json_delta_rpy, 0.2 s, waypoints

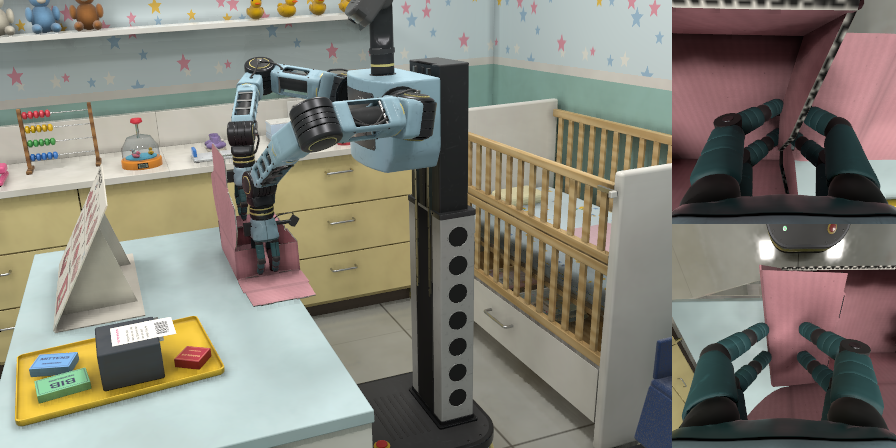R 410 -134 916, 1 1 -100, 0 100 1, 30, tips 18 -23 131, 19 23 131, -19 23 131, -19 -23 131. L 415 89 836, 1 0 -100, -1 100 0, 0, tips 20 7 129, 19 -7 129, -19 -6 129, -19 8 130. Base. Camera 701 1657 1481, -27 -91 -32, -95 31 -5

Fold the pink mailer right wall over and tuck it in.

{"right": {"position": {"x": 1.2, "y": -18.1, "z": 3.5}, "rotation": {"roll": -0.2, "pitch": 0.2, "yaw": 0.0}, "grip": 0.18, "thumb": {"thumb_x": 0.0, "thumb_y": 5.0, "thumb_z": -1.0}, "index": {"index_x": 0.0, "index_y": -7.0, "index_z": -2.0}, "middle": {"middle_x": 0.0, "middle_y": -7.0, "middle_z": -2.0}, "ring": {"ring_x": 0.0, "ring_y": 10.0, "ring_z": -3.0}}, "left": {"position": {"x": 0.5, "y": -0.3, "z": -2.2}, "rotation": {"roll": -0.1, "pitch": 0.1, "yaw": 0.0}, "thumb": {"thumb_x": 0.7, "thumb_y": -8.4, "thumb_z": -3.7}, "index": {"index_x": 0.0, "index_y": 11.7, "index_z": -5.3}, "middle": {"middle_x": 0.0, "middle_y": 15.0, "middle_z": -8.4}, "ring": {"ring_x": 0.0, "ring_y": -15.3, "ring_z": -7.5}}, "base": {"forward": 0.0, "left": 0.1, "turn_left": 0.0}}
